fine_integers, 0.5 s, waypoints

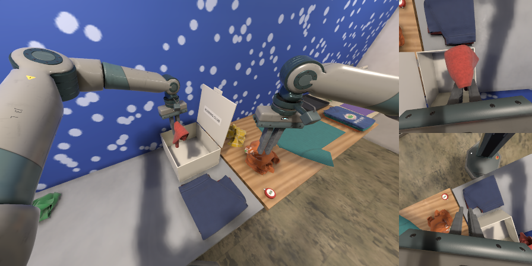R 477 -210 435, 0 0 -100, 0 100 0, 14. L 687 158 325, -1 0 -100, -59 81 0, 14. Base. Head 3 40. Camera 142 4 790, 76 4 -65, 5 -100 0
47707,-21030,43455,-7,31387,42,1439,68688,15760,32522,9679,-29807,-4,1356,0,0,0,519,7008

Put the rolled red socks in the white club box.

47707,-21030,38455,-7,31384,40,1439,68688,15760,27522,9638,-29822,0,829,-8,9,-2,450,7167
